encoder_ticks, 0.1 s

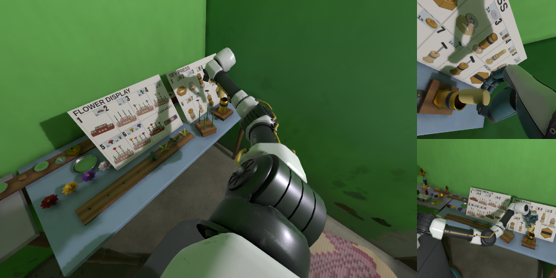R joints 29 63 67 29 -69 -3, 417 -769 209, -22 -40 -89, 90 -43 -3, 28, tips 16 25 124, 23 68 125, 6 68 125, -10 42 57, -22 42 52. Torso joints 324. Base. Head -56 47. Camera 59 -71 645, 34 -56 -75, -83 -56 4
2373,2762,2811,2381,1265,2015,28,16,25,124,23,68,125,6,68,125,-10,42,57,-22,42,52,324,0,0,2048,1410,2583

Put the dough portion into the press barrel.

2346,2772,2783,2378,1313,2038,13,16,32,123,23,64,125,6,66,124,-11,42,57,-21,42,52,324,0,0,2048,1410,2583
